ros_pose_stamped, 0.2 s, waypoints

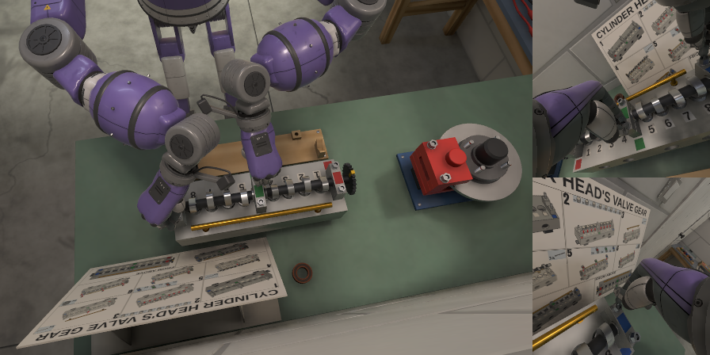R 631 -82 160, 1 0 -100, 52 -85 0, 0, tips 28 61 115, 18 48 121, 7 44 69, -10 41 61. L 570 103 157, 1 0 -100, -99 -16 -1, 0, tips 13 -36 123, 16 -56 126, 6 -45 63, -10 -44 56. Base. Camera 843 51 868, -35 9 -93, 19 98 3
right_pose: {position: {x: 0.6311, y: -0.0825, z: 0.1596}, orientation: {x: 0.962, y: 0.272, z: 0.004, w: 0.000}}
right_gripper: {position: 0.0000}
right_thumb: {thumb_x: 0.0279, thumb_y: 0.0608, thumb_z: 0.1152}
right_index: {index_x: 0.0176, index_y: 0.0481, index_z: 0.1211}
right_middle: {middle_x: 0.0067, middle_y: 0.0437, middle_z: 0.0691}
right_ring: {ring_x: -0.0098, ring_y: 0.0408, ring_z: 0.0609}
left_pose: {position: {x: 0.5701, y: 0.1027, z: 0.1572}, orientation: {x: -0.762, y: 0.647, z: -0.001, w: 0.004}}
left_gripper: {position: 0.0000}
left_thumb: {thumb_x: 0.0127, thumb_y: -0.0357, thumb_z: 0.1234}
left_index: {index_x: 0.0165, index_y: -0.0562, index_z: 0.1259}
left_middle: {middle_x: 0.0061, middle_y: -0.0451, middle_z: 0.0634}
left_ring: {ring_x: -0.0101, ring_y: -0.0435, ring_z: 0.0555}
base: {forward: 0.0000, left: 0.0000, turn_left: 0.000}

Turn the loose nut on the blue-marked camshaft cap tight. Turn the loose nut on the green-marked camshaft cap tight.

right_pose: {position: {x: 0.6272, y: -0.0786, z: 0.1657}, orientation: {x: 0.962, y: 0.274, z: 0.002, w: -0.002}}
right_gripper: {position: 0.0004}
right_thumb: {thumb_x: 0.0159, thumb_y: 0.0418, thumb_z: 0.1242}
right_index: {index_x: 0.0146, index_y: 0.0601, index_z: 0.1251}
right_middle: {middle_x: 0.0067, middle_y: 0.0437, middle_z: 0.0742}
right_ring: {ring_x: -0.0098, ring_y: 0.0398, ring_z: 0.0659}
left_pose: {position: {x: 0.5690, y: 0.1030, z: 0.1581}, orientation: {x: -0.765, y: 0.644, z: -0.001, w: 0.004}}
left_gripper: {position: 0.0002}
left_thumb: {thumb_x: 0.0158, thumb_y: -0.0477, thumb_z: 0.1194}
left_index: {index_x: 0.0184, index_y: -0.0442, index_z: 0.1209}
left_middle: {middle_x: 0.0061, middle_y: -0.0451, middle_z: 0.0632}
left_ring: {ring_x: -0.0101, ring_y: -0.0436, ring_z: 0.0555}
base: {forward: -0.0001, left: 0.0000, turn_left: 0.000}
